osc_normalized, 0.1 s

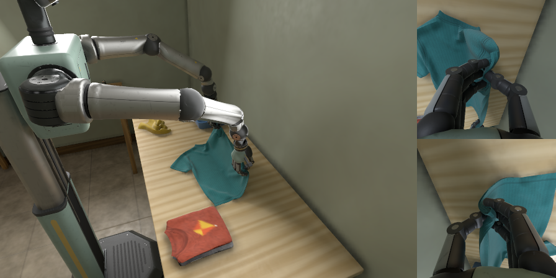R 708 -168 141, 22 2 -98, -98 0 -22, 1, tips 0 -5 143, 23 3 144, 0 13 148, -23 4 144. L 710 170 193, 22 -3 -97, 97 -1 22, 1, tips 0 6 143, 23 -5 145, 0 -13 147, -23 -5 144. Base. Camera 258 -895 897, 29 77 -57, 94 -35 0

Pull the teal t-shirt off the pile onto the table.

[0.064, -0.002, -0.063, -0.006, -0.010, 0.000, 0.99, 0.000, 0.000, 0.000, 0.000, 0.000, 0.000, 0.000, 0.000, 0.000, 0.000, 0.000, 0.000, 0.062, -0.001, -0.061, 0.007, -0.010, 0.000, 1.00, 0.000, 0.000, 0.000, 0.000, 0.000, 0.000, 0.000, 0.000, 0.000, 0.000, 0.000, 0.000, 0.000, 0.000, 0.000]
